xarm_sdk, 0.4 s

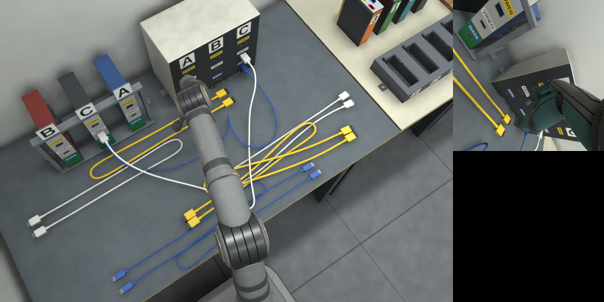R 606 -190 147, -2 -37 -93, 100 -6 1, 18, tips 13 18 105, 13 61 105, 5 36 63. Base. Camera 93 60 1127, 32 -21 -92, -55 -83 0
arm.set_servo_cartesian([606.1, -189.7, 147.3, 179.7, 22.0, 86.7])
arm.set_gripper_position(187)
arm.move_thumb(12.9, 18.2, 104.6)
arm.move_index(13.1, 60.7, 105.3)
arm.move_middle(4.8, 36.3, 62.5)
base.move(0.0, 0.0, 0.0)

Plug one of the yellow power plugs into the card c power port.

arm.set_servo_cartesian([609.8, -218.8, 121.9, 179.6, 33.4, 103.0])
arm.set_gripper_position(186)
arm.move_thumb(12.8, 18.3, 104.6)
arm.move_index(13.0, 60.3, 105.3)
arm.move_middle(4.7, 36.5, 62.8)
base.move(0.1, 0.0, 0.0)
